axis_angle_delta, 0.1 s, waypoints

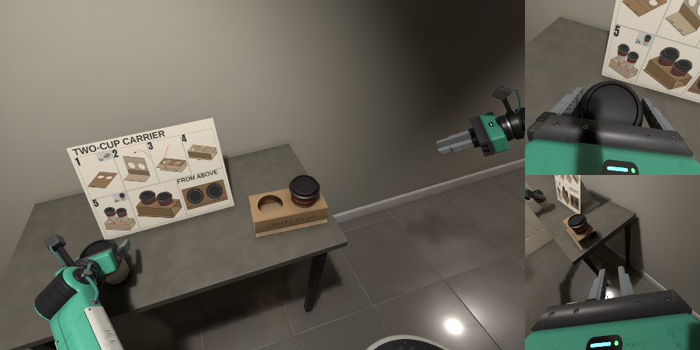R 509 -258 221, 59 52 -62, 65 -76 -1, 22. L 789 654 91, 78 -9 -62, -11 -99 0, 110. Base. Camera 278 420 689, 63 -32 -71, -50 -86 -6

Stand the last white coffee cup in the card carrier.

right position: 0.0 0.0 0.0
left position: 0.0 0.0 0.0; rotation: -0.81 -0.58 0.11 0.2; gripper: 10.2
base: 0.0 0.0 0.0
